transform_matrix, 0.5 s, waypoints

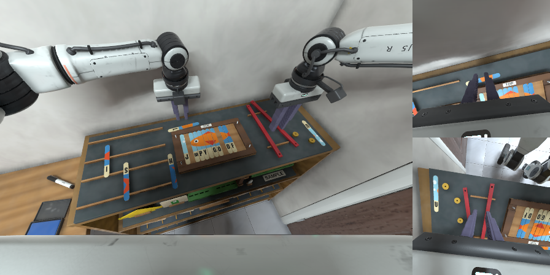R 490 -248 74, 0 0 -100, -28 96 0, 26. L 550 92 61, 17 6 -98, 18 -98 -2, 19. Base. Head 0 54. Camera 143 0 488, 58 0 -81, 0 -100 0
right matrix: -0.961 -0.277 0.000 0.490 -0.277 0.961 0.004 -0.248 -0.002 0.004 -1.000 0.074; gripper: 0.026
left matrix: 0.968 0.181 0.172 0.550 0.174 -0.983 0.055 0.092 0.179 -0.024 -0.984 0.061; gripper: 0.019
base: 0.000 0.000 0.000
head: -0.001 0.948

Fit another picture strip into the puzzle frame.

right matrix: -0.961 -0.276 0.000 0.510 -0.276 0.961 -0.004 -0.348 0.001 -0.004 -1.000 0.074
left matrix: 0.788 -0.612 0.069 0.538 -0.615 -0.788 0.023 0.082 0.041 -0.060 -0.997 0.067; gripper: 0.023
head: -0.003 0.946
